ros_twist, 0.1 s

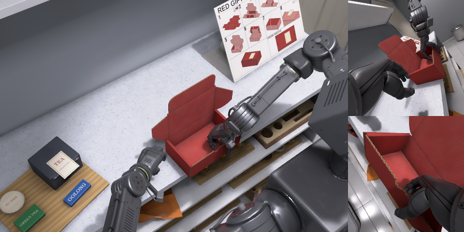R 421 -40 873, -24 -7 -97, 92 31 -25, 48, tips 13 9 104, 18 69 106, 3 71 105, -11 71 102, -23 72 92. L 447 190 961, 22 -36 -91, -46 78 -42, 24, tips 13 -21 105, 18 -57 105, 4 -57 105, -10 -58 102, -24 -59 92. Base. Camera -92 536 2021, 49 -36 -79, -59 -81 1

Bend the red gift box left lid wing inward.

right_twist: {linear: {x: 0.000, y: 0.000, z: 0.000}, angular: {x: 0.00, y: 0.00, z: 0.00}}
right_gripper: {position: 0.054}
right_thumb: {thumb_x: 0.000, thumb_y: 0.000, thumb_z: 0.000}
right_index: {index_x: 0.000, index_y: 0.000, index_z: 0.000}
right_middle: {middle_x: -0.001, middle_y: -0.011, middle_z: 0.000}
right_ring: {ring_x: 0.000, ring_y: 0.000, ring_z: 0.000}
right_little: {little_x: 0.000, little_y: 0.000, little_z: 0.000}
left_twist: {linear: {x: 0.186, y: 0.052, z: -0.018}, angular: {x: -0.28, y: -0.24, z: 0.35}}
left_gripper: {position: 0.024}
left_thumb: {thumb_x: 0.000, thumb_y: 0.000, thumb_z: 0.000}
left_index: {index_x: 0.000, index_y: 0.000, index_z: 0.000}
left_middle: {middle_x: 0.000, middle_y: 0.000, middle_z: 0.000}
left_ring: {ring_x: 0.000, ring_y: 0.000, ring_z: 0.000}
left_little: {little_x: 0.000, little_y: 0.000, little_z: 0.000}
cmd_vel: {linear: {x: 0.000, y: 0.000}, angular: {z: 0.00}}
